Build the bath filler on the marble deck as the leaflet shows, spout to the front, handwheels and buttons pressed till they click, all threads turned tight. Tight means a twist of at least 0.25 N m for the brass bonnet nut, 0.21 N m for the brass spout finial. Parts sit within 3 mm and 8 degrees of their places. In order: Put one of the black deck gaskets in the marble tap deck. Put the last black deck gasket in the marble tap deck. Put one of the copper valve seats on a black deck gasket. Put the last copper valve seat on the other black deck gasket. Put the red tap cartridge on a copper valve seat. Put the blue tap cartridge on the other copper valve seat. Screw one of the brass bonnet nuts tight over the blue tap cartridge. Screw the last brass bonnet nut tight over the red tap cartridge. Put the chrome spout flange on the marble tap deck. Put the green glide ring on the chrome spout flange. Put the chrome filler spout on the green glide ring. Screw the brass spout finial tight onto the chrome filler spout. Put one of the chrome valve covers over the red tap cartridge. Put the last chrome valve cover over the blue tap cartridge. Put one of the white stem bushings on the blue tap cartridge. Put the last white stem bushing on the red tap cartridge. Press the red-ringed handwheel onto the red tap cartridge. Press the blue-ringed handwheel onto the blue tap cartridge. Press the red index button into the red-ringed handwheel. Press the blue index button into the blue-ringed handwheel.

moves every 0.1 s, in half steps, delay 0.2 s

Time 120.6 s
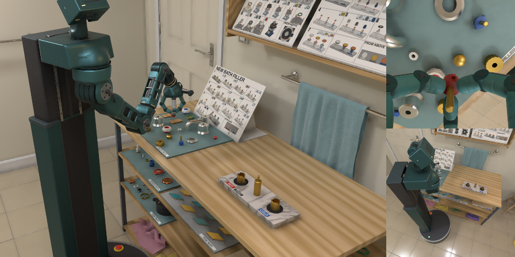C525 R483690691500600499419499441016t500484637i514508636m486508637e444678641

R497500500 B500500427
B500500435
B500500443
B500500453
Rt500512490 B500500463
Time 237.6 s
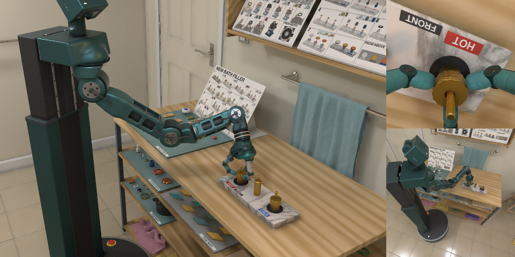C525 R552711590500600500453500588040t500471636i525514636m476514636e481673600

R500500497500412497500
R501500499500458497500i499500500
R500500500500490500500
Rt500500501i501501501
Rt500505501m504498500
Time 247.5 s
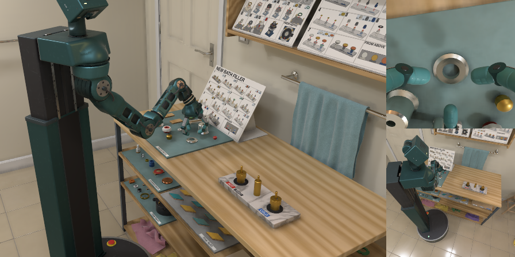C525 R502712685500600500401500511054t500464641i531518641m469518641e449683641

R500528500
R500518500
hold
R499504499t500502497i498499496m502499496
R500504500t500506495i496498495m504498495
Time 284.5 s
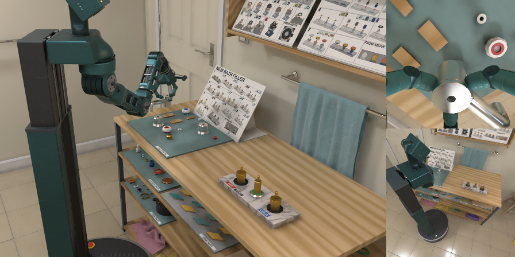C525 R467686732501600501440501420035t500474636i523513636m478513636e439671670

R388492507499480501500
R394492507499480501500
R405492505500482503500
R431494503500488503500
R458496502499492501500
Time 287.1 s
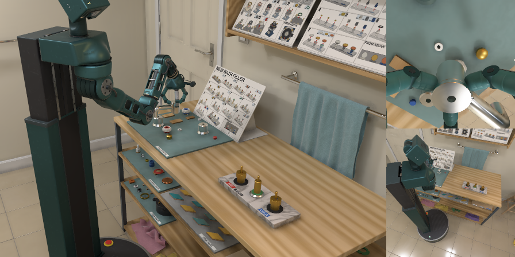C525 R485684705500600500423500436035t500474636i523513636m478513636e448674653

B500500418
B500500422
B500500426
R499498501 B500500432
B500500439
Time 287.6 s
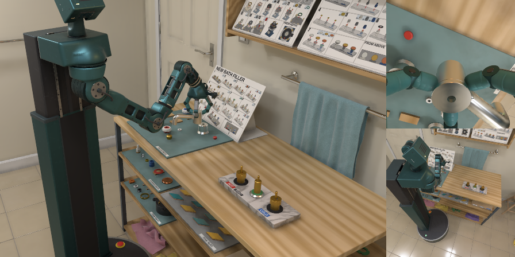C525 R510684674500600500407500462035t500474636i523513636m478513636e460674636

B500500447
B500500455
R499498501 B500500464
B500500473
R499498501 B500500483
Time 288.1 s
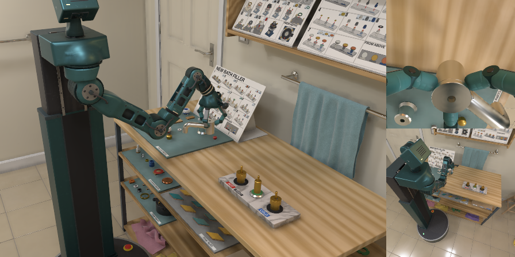C525 R523684648500600500402500483035t500474636i523513636m478513636e465674622

R499498501
B503500499
R499498501 B509500501
R500498500501498501500 B517500500
R502498496 B524500500
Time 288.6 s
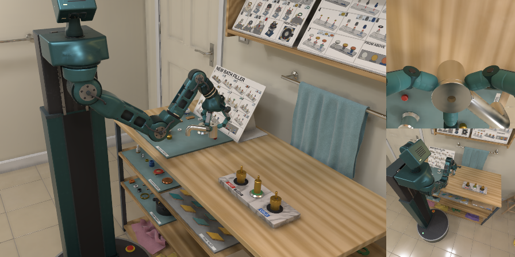C525 R525684641500600500401500488035t500474636i523513636m478513636e466674618

B531500500
B537500500
B544500500
B549500500
B555500500
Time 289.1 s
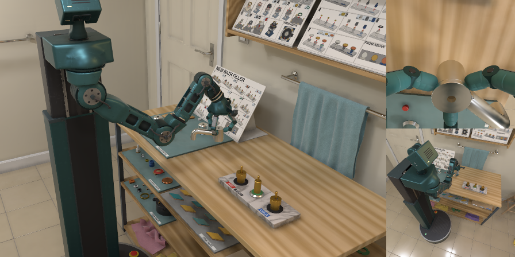C525 R532684630500600500401500487035t500474636i523513636m478513636e473674606

B559500500
B564500500
B568500500
B571500499
B573500499
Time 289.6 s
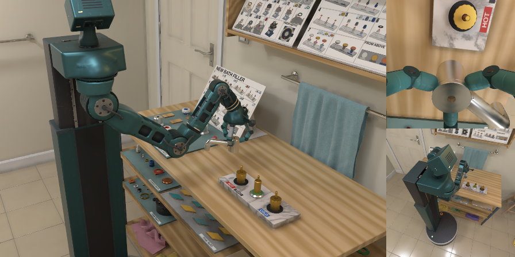C525 R547684606500600500401500487035t500474636i523513636m478513636e488674582

B575500499
B576500500
B577500500
B576500500
B576500500
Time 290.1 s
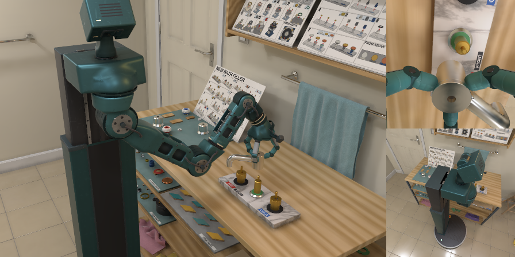C525 R567684573500600500401500487035t500474636i523513636m478513636e508674549

B574500499
B573500499
B570500499
B566500500
B561500500
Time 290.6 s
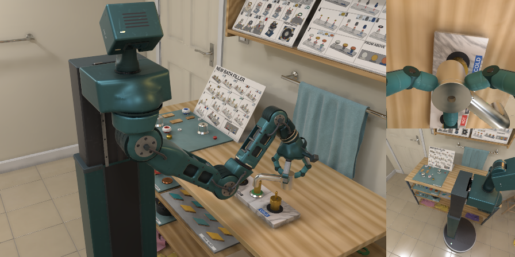C525 R587684540500600500401500488035t500474636i523513636m478513636e528674516

B557500500
B551500500
B546500500
B541500500
B534500500
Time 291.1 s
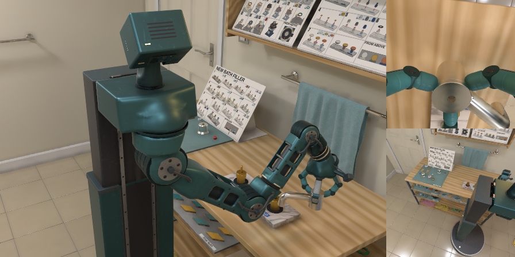C525 R604684513500600500401500488035t500474636i523513636m478513636e545674490

B527500500
B520500500
B514500500
hold
B501500507
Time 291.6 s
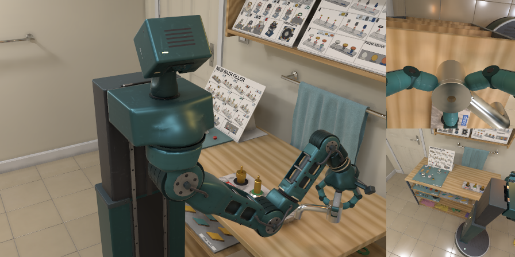C525 R612684499500600500401500488035t500474636i523513636m478513636e553674475

B500500523
B500500543
R500498503 B500500557
R500498503 B500500564
B500500563
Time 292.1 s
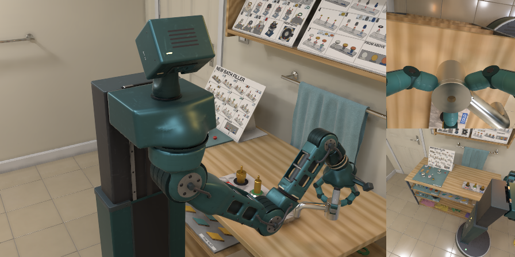C525 R611684505500600500402500482035t500474636i523513636m478513636e553674478

B500500554
B500500539
B500500520
R502498496
hold
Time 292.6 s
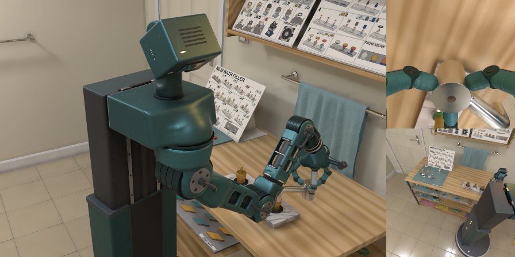C525 R599684530500600500407500463035t500474636i523513636m478513636e548674492

R500498497
hold
hold
R488498511500496500500
R475498526500492500500
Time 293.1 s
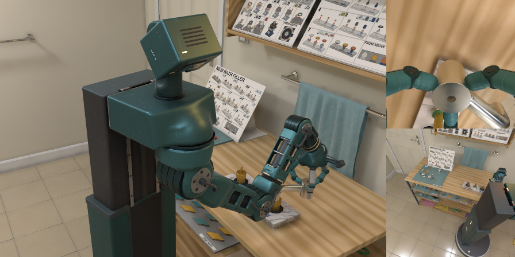C525 R599684530500600500408500462035t500474636i523513636m478513636e548674492

R454498550499486501500
R439498566499480501500
R429498579500476500500
R426498582501474501500
R423496582501476501500
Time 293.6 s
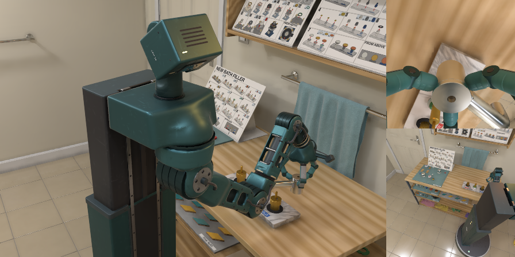C525 R591685539500600500412500453035t500474636i523513636m478513636e544674497

R424496580500476503500
R429498576500478500500
R436500569500480500500
R454502550501486501500
R472504529501490501500
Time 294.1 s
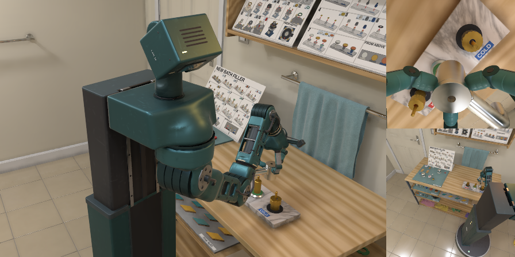C525 R572684560500600500424500435035t500474636i523513636m478513636e533671507

hold
R499500501
hold
R499498499
R499500499
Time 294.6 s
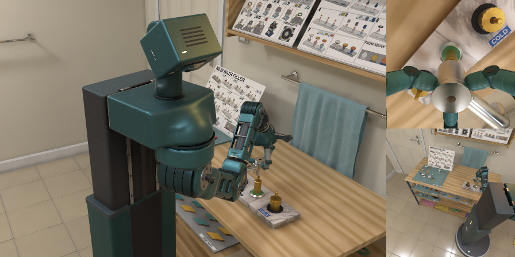C525 R565685568500600500429501430035t500474636i523513636m478513636e530670510

R497508497499500501500
R497520497
R497528497
R499530499
R499526499
R499522499
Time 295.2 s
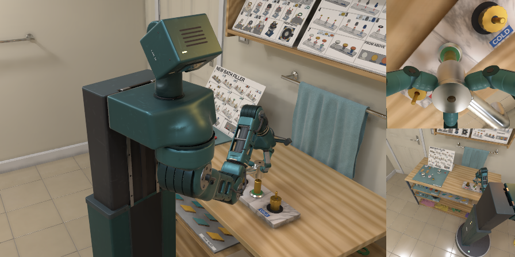C525 R564689567500600500429500430035t500474636i523513636m478513636e529672508

R500516500
R500514500
hold
R499502499
R499498499
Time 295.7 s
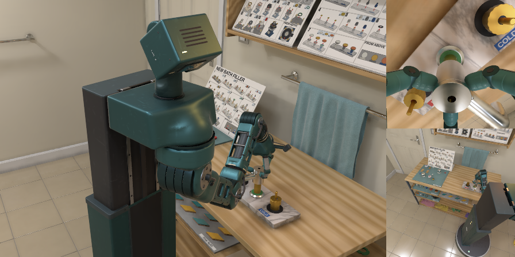C525 R564695567500600500429500430035t500474636i523513636m478513636e528675506

hold
R499500499i477486482m523487483
R499510499
R500520500
R500524500
R501522499
R501524499
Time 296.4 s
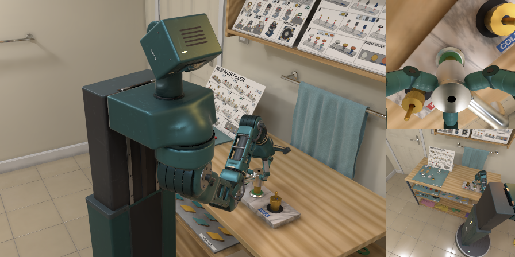C525 R564698568500600500429500430035t500474636i523513636m478513636e527676505

R500526500
R499524499
R499518499
hold
hold
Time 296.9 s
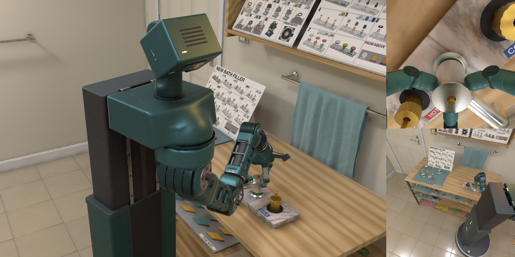C525 R565705568500600500429500430035t500474636i523513636m478513636e526679503

hold
R499500499499498501500
R499500499500496500500t500513493i482489487m518490488
Rt500504498i493496497m507496497
Rt500499500i500500501m500500501
Rt500498500i501501500m499501500
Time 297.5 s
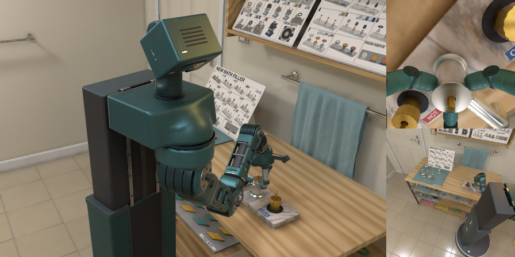C525 R565706568500600500430500429035t500474636i523513636m478513636e526679503

Rt500498500i502501500m498501500
R500500500t500498499i502501499m498501499
Rt500496499i503502500m497502499
Rt500496500
Rt500498500i501501500m497502500
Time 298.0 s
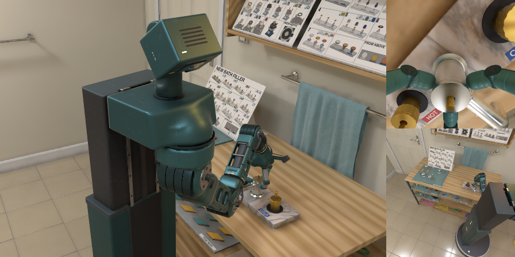C525 R564706567500600500430500428040t500471636i525515636m476514637e526680503

Rt500500501
Rt500500501
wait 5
R499502499
hold
hold
hold
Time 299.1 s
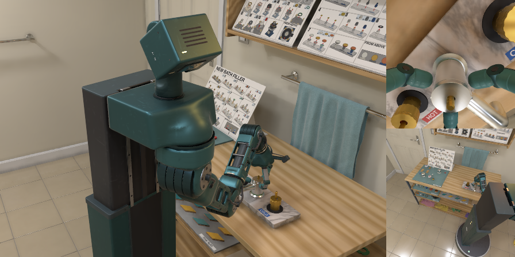C525 R564706567500600500430500428047t500468636i527516636m472516636e526680503

R501484499
R501464499t500502500i498499500m502499500
R500442500t500504500i497498500m504498500
R500432500t500504500
R500442500t500502499m502499499
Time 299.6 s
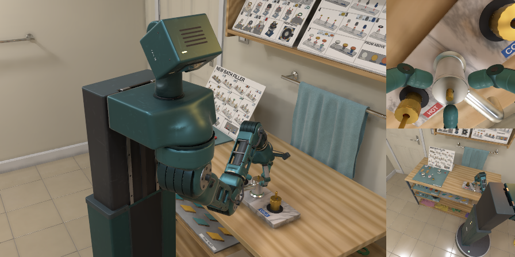C525 R564702567500600500430500428045t500469637i526515636m473516636e527679503

R500464500t500507497i492495496m508496496
R500484500t500502499i497499499m503498499
Rt500505498i493496497m507496497
Rt500497502i504502503m497502503
hold
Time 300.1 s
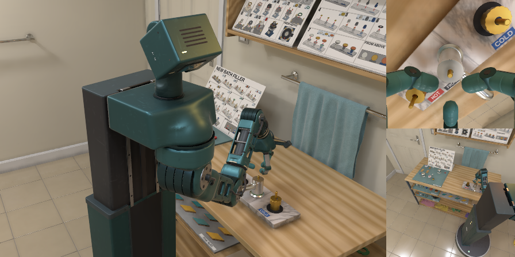C525 R564691567500600500430500428031t500475635i520512634m480512634e529673507

B500500499
B500500490
B500500473
R501500499 B500500454
R503498497 B500500441
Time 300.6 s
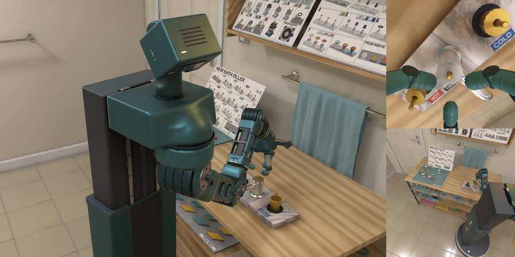C525 R566691566500600500429500430037t500473636i524514637m477513637e529673507

B500500436
B500500439
R499500499 B500500449
B500500466
R499500501 B499500486
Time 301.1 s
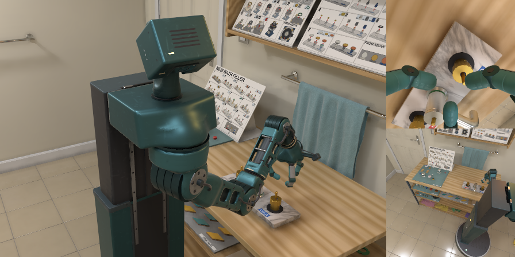C525 R586691547500600500416500446037t500473636i524514637m477513637e537673497

R498500504 B496500498
B489500502
B481500501
R497500503 B473500501
B467500500
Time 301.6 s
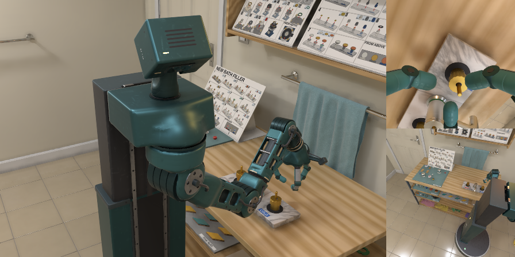C525 R589691545500600500414500449037t500473636i524514637m477513637e539673496

B459500500
B453500500
B447500500
B442500500
B436500500
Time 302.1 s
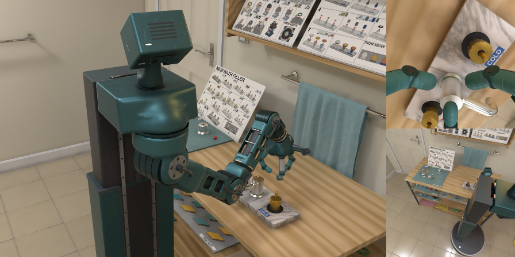C525 R578691562500600500414500449037t500473636i524514637m477513637e529673511

B433500500
B430500500
B427500500
B425500500
B424500500
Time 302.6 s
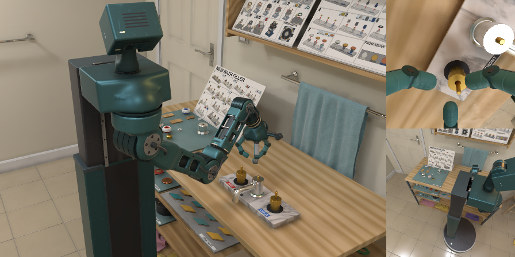C525 R560691591500600500414500449037t500473636i524514637m477513637e512673539

B424500500
B425500500
B426500499
B429500499
B432500500
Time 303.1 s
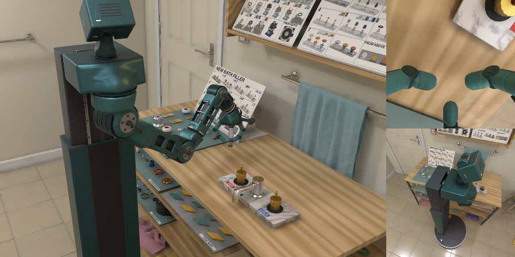C525 R539691624500600500414500449037t500473636i524514637m477513637e491673573

B436500500
B440500500
B444500500
B451500500
B457500500
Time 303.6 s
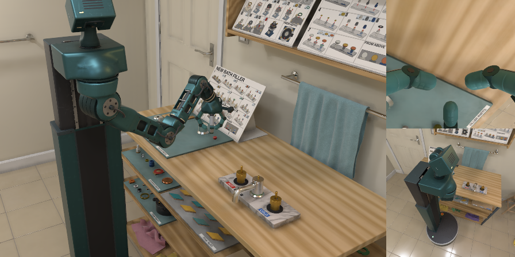C525 R522691653500600500414500449037t500473636i524514637m477513637e473673602

B464500500
B471500500
B479500500
B486500500
hold
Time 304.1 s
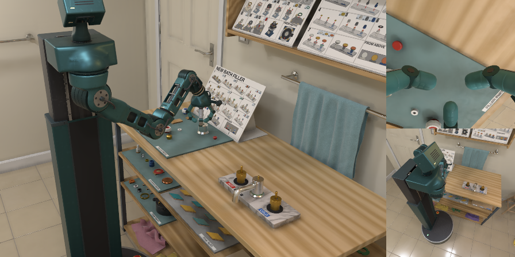C525 R511691670500600500414500449037t500473636i524514637m477513637e462673620

B499500506
B501500519
B500500536
R497500503 B500500550
B500500561
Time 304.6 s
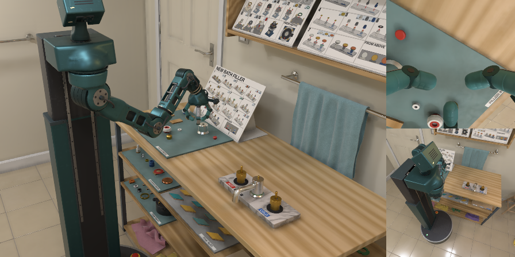C525 R508691674500600500415500447037t500473636i524514637m477513637e460673624

R497500503 B500500570
B500500576
B500500577
R499500501 B500500575
B500500570
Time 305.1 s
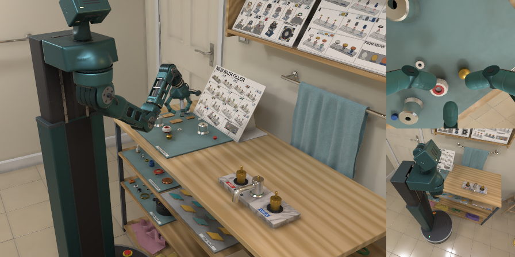C525 R485691697500600500430500428037t500473636i524514637m477513637e450673635

B500500562
B500500551
R503498497 B500500537
B500500522
hold
